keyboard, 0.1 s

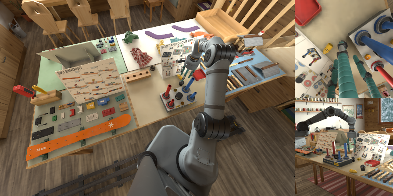R 322 708 547, 0 100 -1, 46 -1 -89, 63. Base. Camera 828, 0 90 43, 100 0 0

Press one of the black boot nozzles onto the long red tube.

> d1 f9
